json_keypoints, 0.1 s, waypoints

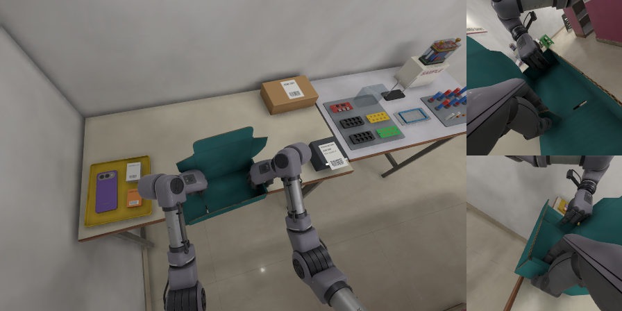R 596 -132 855, 0 -7 -100, 8 99 -7, 7, tips 23 32 125, 21 52 122, 5 55 121, -12 58 116, -28 42 55. L 624 95 859, 11 -8 -99, -19 98 -10, 0, tips 15 -39 123, 21 -50 126, 5 -45 63, -12 -43 56, -28 -40 50. Base. Camera 342 78 1634, 45 -16 -88, -24 -97 5
{"right": {"points": [595.6, -124.0, 974.6, 595.1, -145.8, 855.8, 597.2, -119.0, 854.0], "thumb": [23.2, 31.8, 124.6], "index": [21.0, 52.3, 121.9], "middle": [5.0, 55.3, 120.8], "ring": [-11.8, 57.9, 116.3], "little": [-28.0, 41.8, 55.0]}, "left": {"points": [610.9, 104.3, 977.9, 621.7, 104.4, 858.0, 625.4, 84.8, 860.0], "thumb": [14.7, -39.4, 123.2], "index": [20.7, -50.3, 125.6], "middle": [5.0, -44.8, 62.6], "ring": [-11.8, -43.4, 55.5], "little": [-27.7, -39.8, 50.3]}, "base": [0.0, 0.0, 0.000]}

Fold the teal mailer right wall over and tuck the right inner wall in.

{"right": {"points": [584.4, -117.6, 974.7, 582.6, -135.6, 855.6, 584.4, -115.7, 854.3], "thumb": [25.4, 49.7, 118.8], "index": [20.0, 46.8, 119.2], "middle": [5.0, 50.3, 118.0], "ring": [-11.0, 52.0, 113.3], "little": [-28.0, 41.6, 57.3]}, "left": {"points": [611.1, 103.8, 976.0, 622.1, 104.3, 856.1, 625.8, 84.2, 858.1], "thumb": [22.1, -65.2, 111.2], "index": [18.6, -27.7, 114.3], "middle": [5.0, -44.7, 62.9], "ring": [-11.6, -43.5, 55.5], "little": [-27.5, -39.9, 50.3]}, "base": [0.1, 0.1, 0.001]}
